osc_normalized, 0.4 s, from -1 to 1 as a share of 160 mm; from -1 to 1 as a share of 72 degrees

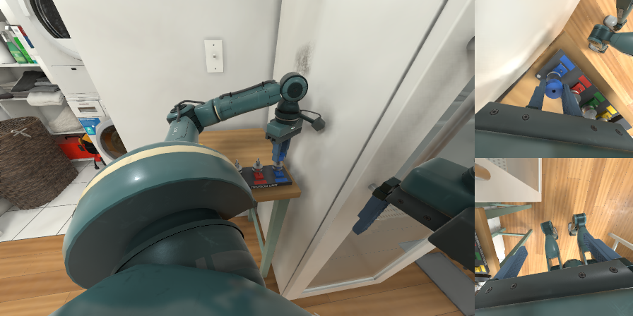R 283 56 167, 0 0 -100, 0 -100 0, 110. L 370 401 82, 0 0 -100, -97 -25 0, 30. Base. Head 65 36. Camera 66 79 379, 34 73 -59, 90 -43 0

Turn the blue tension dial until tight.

[0.000, 0.000, 0.000, 0.000, 0.000, 0.000, -1.00, 0.001, -0.002, -0.001, 0.000, 0.001, -0.664, 0.59, 0.000, 0.000, 0.000, 0.000, 0.000]
